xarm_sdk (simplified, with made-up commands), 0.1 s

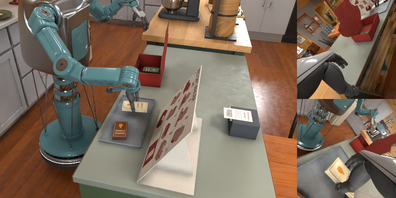R 553 -374 54, 14 2 -99, -18 98 0, 53, tips 15 8 124, 21 76 125, 4 76 125. L 392 370 142, 0 0 -100, -90 43 0, 75, tips 15 -2 124, 21 -92 126, 4 -92 125. Base. Camera 796 -1318 739, -15 82 -56, 98 21 4
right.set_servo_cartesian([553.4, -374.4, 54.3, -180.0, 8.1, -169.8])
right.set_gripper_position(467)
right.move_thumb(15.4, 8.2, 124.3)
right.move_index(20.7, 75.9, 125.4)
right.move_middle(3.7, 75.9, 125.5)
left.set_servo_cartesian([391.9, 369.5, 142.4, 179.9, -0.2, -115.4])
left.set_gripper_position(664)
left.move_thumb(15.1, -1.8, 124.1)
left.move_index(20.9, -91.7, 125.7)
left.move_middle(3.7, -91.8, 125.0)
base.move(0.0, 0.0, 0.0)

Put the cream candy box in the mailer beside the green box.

right.set_servo_cartesian([551.9, -362.0, 96.3, -180.0, 8.1, -169.9])
right.set_gripper_position(337)
right.move_thumb(14.5, 21.2, 124.3)
right.move_index(20.4, 67.8, 124.3)
right.move_middle(3.9, 71.1, 124.4)
left.move_middle(3.7, -92.0, 125.0)
